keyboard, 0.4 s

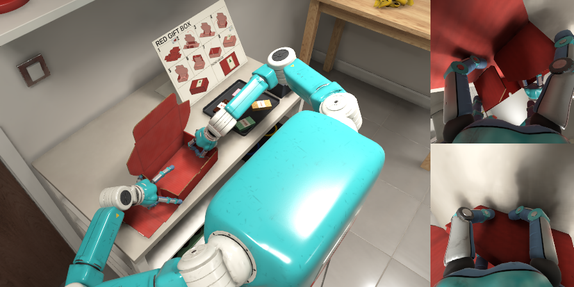R -89 1003 820, -46 87 20, 15 30 -94, 22, tips 0 -26 120, 23 0 119, 0 9 117, -7 0 118. L -192 979 628, 45 69 57, -78 0 62, 126, tips 0 92 111, 42 0 121, 0 -74 124, -84 0 117. Base. Camera 1901, -1 76 64, 100 2 0

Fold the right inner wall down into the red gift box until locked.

R> d2 f4 w2 i3 l2 x2
